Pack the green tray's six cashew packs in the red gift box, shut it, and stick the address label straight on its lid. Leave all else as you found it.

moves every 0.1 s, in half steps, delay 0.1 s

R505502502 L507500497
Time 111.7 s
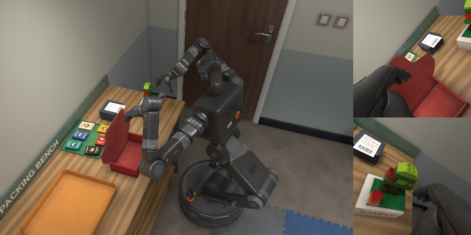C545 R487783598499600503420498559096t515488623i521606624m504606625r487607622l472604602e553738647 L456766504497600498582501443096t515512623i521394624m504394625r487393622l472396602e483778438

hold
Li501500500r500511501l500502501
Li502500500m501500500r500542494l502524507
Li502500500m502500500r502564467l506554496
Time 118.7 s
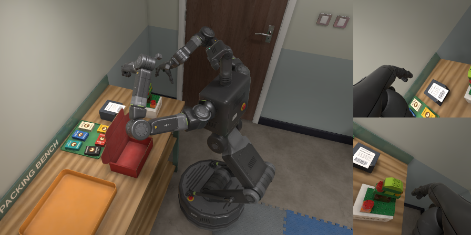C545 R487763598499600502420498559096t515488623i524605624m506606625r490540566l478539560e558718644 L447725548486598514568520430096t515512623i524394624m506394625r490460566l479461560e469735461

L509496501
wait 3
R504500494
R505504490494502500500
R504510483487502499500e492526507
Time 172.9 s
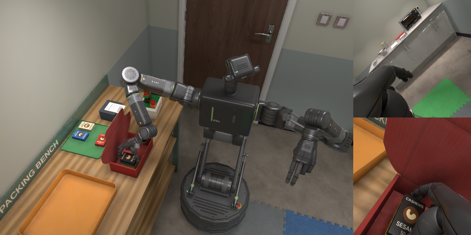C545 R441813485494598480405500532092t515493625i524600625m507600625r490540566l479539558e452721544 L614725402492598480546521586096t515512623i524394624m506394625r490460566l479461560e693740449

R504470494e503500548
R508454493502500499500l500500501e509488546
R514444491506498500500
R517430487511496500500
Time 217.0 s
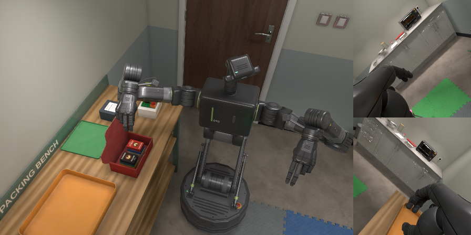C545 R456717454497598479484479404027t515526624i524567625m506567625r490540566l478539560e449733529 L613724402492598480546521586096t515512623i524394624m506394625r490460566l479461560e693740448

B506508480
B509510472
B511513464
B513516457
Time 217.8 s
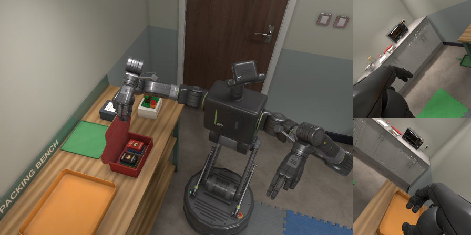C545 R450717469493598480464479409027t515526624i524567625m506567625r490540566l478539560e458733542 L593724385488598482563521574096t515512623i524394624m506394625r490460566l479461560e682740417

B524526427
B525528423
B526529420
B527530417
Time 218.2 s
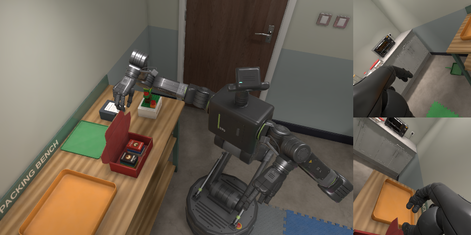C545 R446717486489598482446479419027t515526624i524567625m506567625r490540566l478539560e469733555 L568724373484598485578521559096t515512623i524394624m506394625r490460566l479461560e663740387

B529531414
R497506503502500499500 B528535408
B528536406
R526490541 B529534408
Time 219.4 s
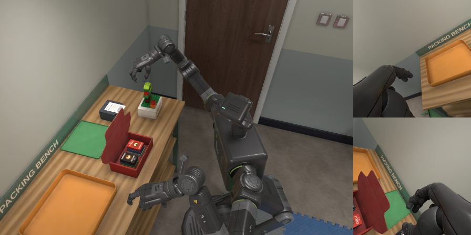C545 R459718537481598496405481477027t515526624i524567625m506567625r490540566l478539560e536736580 L472728371480598501598520491096t515512623i524394624m506394625r490460566l479461560e547737321

B518521443
B516519447
B514516455
B512514463
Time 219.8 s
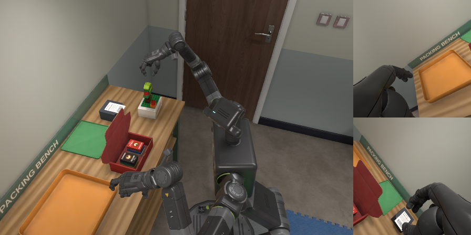C545 R471717549479598498403479491027t515526624i524567625m506567625r490540566l478539560e550737579 L461725383479598502595521477096t515512623i524394624m506394625r490460566l479461560e526735320

B510511471
B508509478
B505505486
B502502493
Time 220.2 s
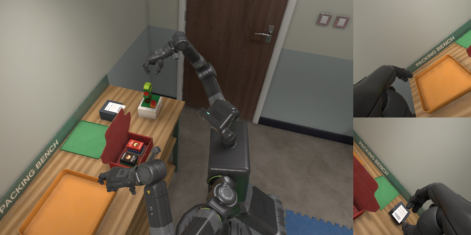C545 R474718552480598500402480498027t515526624i524567625m506567625r490540566l478539560e558736576 L450726387480598505593521470096t515512623i524394624m506394625r490460566l479461560e509735321

hold
L508496503
hold
hold
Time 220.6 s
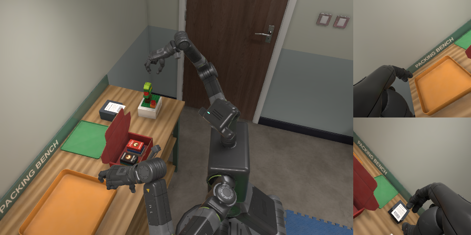C545 R475717553479598500402479499027t515526624i524567625m506567625r490540566l478539560e558736576 L451725388479598504593521469096t515512623i524394624m506394625r490460566l479461560e509735321

hold
hold
R506498498
hold
hold
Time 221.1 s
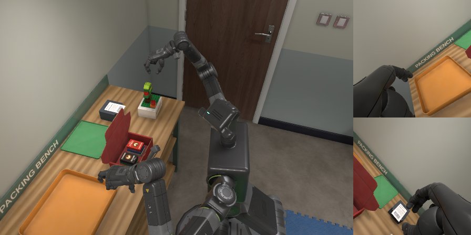C545 R475718553480598500402480499027t515526624i524567625m506567625r490540566l478539560e558736576 L450725388480598505593521469096t515512623i524394624m506394625r490460566l479461560e509735321

hold
R490522495497506499500 L494510519507502502500t500495501i500508501m500505500
R475544490493512498500 L484516542513506501500t500490501i500514501m500511500
R456566487488520496500 L473520570520510501500t500489501i500514501m500512500
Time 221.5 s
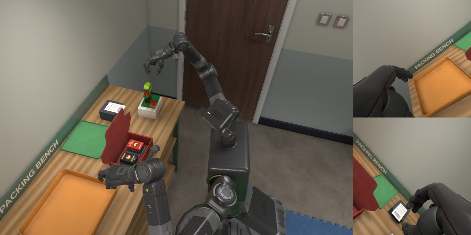C545 R473720552480598500402480502027t515526624i524567625m506567625r490540566l478539560e558737576 L449727391479597507593522469096t515510624i524399625m506396625r490460566l479461560e508736321

R446578487483526496500 L467520588526512501500t500487500i500512500m500512500
R440588484481528494500 L467524598527510503500t500488500i500511500m500512500
R442588483479530495500 L469526599526508501500t500487500i500511500m500512500
R442588483480530497500 L473526602524506501500t500487500i500511500m500512500
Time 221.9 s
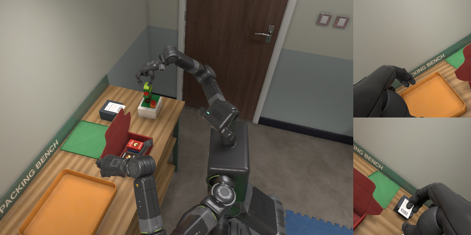C545 R461737549483598492403486522027t515526624i524567625m506567625r490540566l478539560e556741576 L442731410480595525590528467065t515494624i524416626m506412625r490460566l479461560e501739326

R442588482478532498500e428520478 L473526602522504500500t500488500i500512500m500512500e432520573
R442590482478532498500 L473526602517504500500t500490500i500512500m500512500
R444588483478530498500 L473524602515502501500t500491500i500506500m500511500
R448590481480530499500 L472526605515502501500t500492500i500504500m500505500
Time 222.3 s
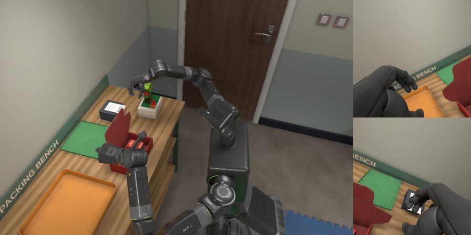C545 R448756545483597480411493545027t515526624i524567625m506567625r490540566l478539560e551746575 L435737432481591538589532468036t515480624i524430626m506427625r490460566l479461560e491741336

R456584480483528500500 L472524605515502499500t500497500m500504500
R473570480485522501500 L473526604513504499500m501500500
R487550483490514502500 L475524602513504499500t500496499i499503499m500504499r500500499l500500499
R498526490494508500500 L475526604513502499500t500498500i500501500m500501500r500499500e459526606
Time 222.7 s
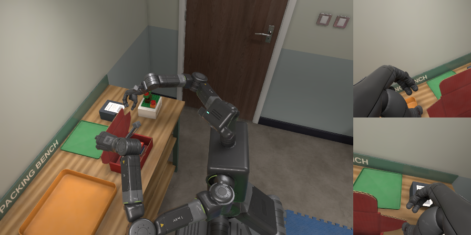C545 R439773541479594472421500561027t515526624i524567625m506567625r490540566l478539560e545752573 L427743457483586547589534469027t515475624i524433625m506432625r490460566l479461560e480746356

L475528604511502500500t500497499i500502499m500502499e465524605
Re452502480 L476530599511502500500t500501500i500499500m500499500r500500501e472528607
L477532592511504500500e478534605
R503496497 L488532571511504500500l500500501e486534582
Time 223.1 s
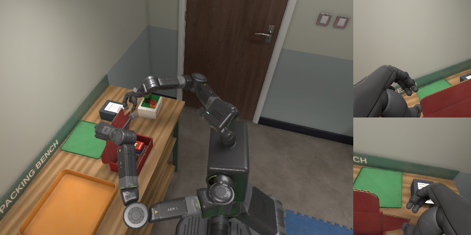C545 R439774541478593472422501562027t515526624i524567625m506567625r490540566l478539560e544752573 L422749478484583554588536470025t515473624i523434625m506433625r490460566l479461559e475750373

L498530546508502499500
L503518520
hold
hold
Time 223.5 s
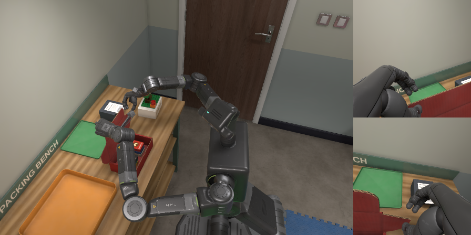C545 R439774541479593472421501562027t515526624i524567625m506567625r490540566l478539560e544752573 L420753485485581557589537471026t515474624i523433625m506433625r490460566l478461560e474753377

hold
L515512511501502502500
L519524521
L517530523
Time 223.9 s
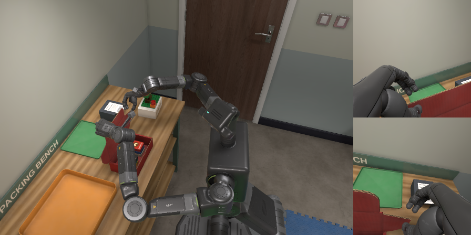C545 R439774541479593472421501562027t515526624i524567625m506567625r490540566l478539560e544752573 L421755486485580557588537471026t515474624i523433625m506433625r490460566l478461560e474753377

L515524516t500498500i500502500m500502500
L512518510t500496500i500504500m500504500
L512514508500502500500
L510508505t500497500i500504500m500504500
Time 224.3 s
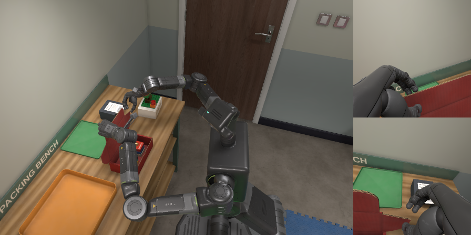C545 R439774541479593472421501562027t515526624i524567625m506567625r490540566l478539560e544752573 L422759489484580558588538471021t515471624i523436625m506435625r490460566l478461560e474757380

Lt500497500i500504500m500504500
Li500504500m500504500
Lt500497500i500504500m500504500
Lt500497500i500504500m500504500
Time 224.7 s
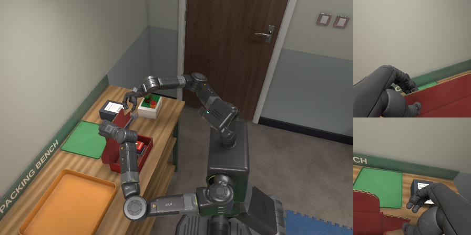C545 R439774541479593472421501562027t515526624i524567625m506567625r490540566l478539560e544752573 L422759489484580558588538471012t515468624i523441625m506441625r490460566l478461560e474757380

Lt500497500i500504500m500504500
Lt500497500i500505500m500504500
Lt499497500i500505500m500504500
Lt499497500i500505500m500504500
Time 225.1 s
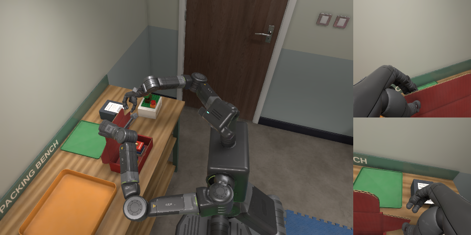C545 R439774541479593472421501562027t515526624i524567625m506567625r490540566l478539560e544752573 L422759489484580558588538471005t516465624i524445626m506445625r490460566l478461560e474757380

Lt500497500i500500499m500504500
Lt500499500i499503499m500500499
Lt501494498i499505498m500502499r500500498l501500498
L509504501501502502500t501489496i498508497m500504497r500500497l501500497
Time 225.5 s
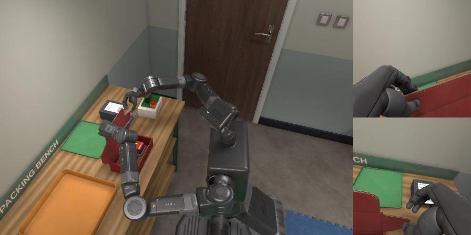C545 R439774541479593472421501562027t515526624i524567625m506567625r490540566l478539560e544752573 L422759489484580558588538471002t515463624i524446626m506448625r490460566l478461560e474757380

L511504500503502507500t501487496i498508497
L513504499505500513500t501487496i498509497m500505498r500500497l501500497
L514504497506500521500m499504498r500500497
L516504496507500525500l501500498
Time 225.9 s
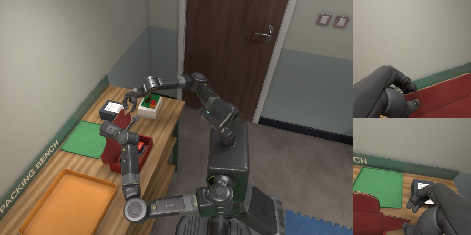C545 R439774541479593472421501562027t515526624i524567625m506567625r490540566l478539560e544752573 L423760489479577560585544472000t515462624i524446626m507449624r490460562l479461556e474759379

L514504497508500527500r500500497l500500498
L514506497508502527500e506538504
L514506497508502527500r500499497l500500498e507538506
L516506496508500527500e509542507
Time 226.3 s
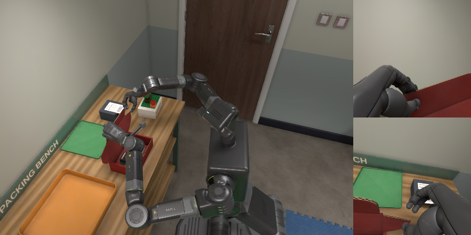C545 R439774541479593472421501562027t515526624i524567625m506567625r490540566l478539560e544752573 L424760489465568564575561475000t516462624i524446626m506449624r490460559l479461554e476767377

L516506498508500527500r500499498l500499498e511546511
L518508497508500527500e512548510
L518508495508500527500
L518510495507500525500t499488495m500503499r499499499l500499499
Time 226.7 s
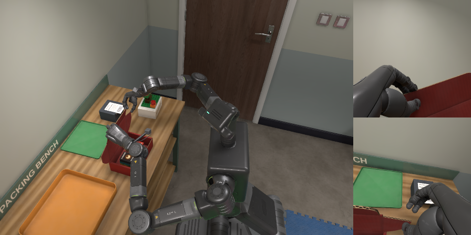C545 R439774541479593472421501562027t515526624i524567625m506567625r490540566l478539560e544752573 L426760488453557568562575479000t517462624i525445626m506449624r491459557l479460552e478776375

L520514497509500522500
L524520495508500521500
L531534492506500521500t498488496r500498499l500499499
L533546492505500519500
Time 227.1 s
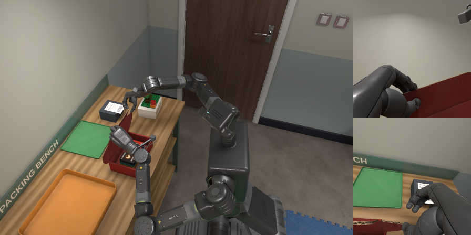C545 R439774541478593472421501562027t515526624i524567625m506567625r490540566l478539560e544752573 L431762486445544571548586484000t517461623i525443627m506449625r490458556l478459551e485790374

L526558494505500518500t497491497m500504498
L515562499506500517500t497494498i496515494m500507496
L506560500505500513500e541558523
L501548502502500510500t499495499i498509497m499507497e529540525
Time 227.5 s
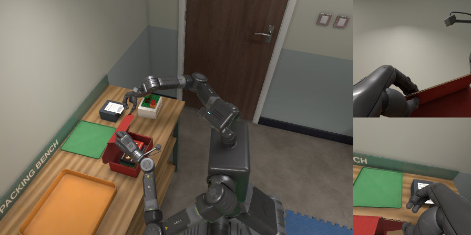C545 R439774541479593472421501562027t515526624i524567625m506567625r490540566l478539560e544752573 L435770485440534572538592488000t515460623i524447626m506446625r490457556l478458550e492801374

L500520500499500503500t501495498i500500501m499502499
L500504500497500493500t502496498i501495501m499500500
L500490500498500488500t502497499i500495501m500501500
L500486500497500486500t502500499i500496499m500500499
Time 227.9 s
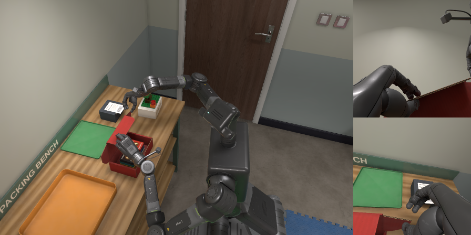C545 R439774541479593472421501562027t515526624i524567625m506567625r490540566l478539560e544752573 L434772485440535572538592488002t515461623i524446627m506442626r490457556l478458550e494804374

L503482501495500487500t501501500i501493501m500499500
L503482501495500487500t501506500i501491499m500494499r500501501l500501501
L504480499495500487500t500512501i500485499m500489499r500501502l501503503
L506478498496500484500t499511501i499491498m500490498r500502506l500501504
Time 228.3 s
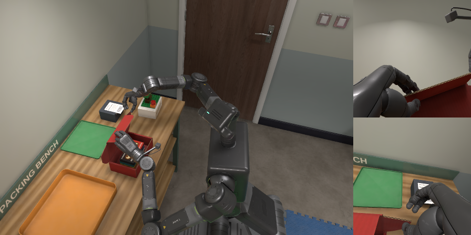C545 R439774541479593472421501562027t515526624i524567625m506567625r490540566l478539560e544752573 L434769486443542571546588485011t516464623i525438627m506438626r490457556l478459551e490798373

L507472497496500484500t499507501i499496499m500494499r500501504l501502504e466444507
L510472498494500485500i499502499m500500501r500502507l501501505
L512468498494500483500i500502500m500502501r500501505l501501504
L514466497494502483500l500500503
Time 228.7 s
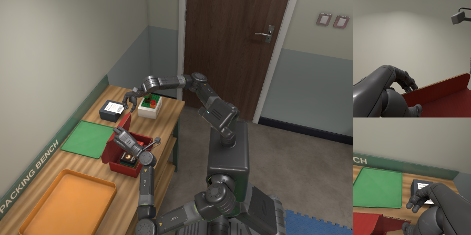C545 R439774541478593472421501562027t515526624i524567625m506567625r490540566l478539560e544752573 L435764485448550569555582482027t515473624i524432625m506431625r490460563l479461557e485789372

L514462497494500483500r500500502
L516462496493500481500l500500501
L516464496494498483500
L510466494494494483500
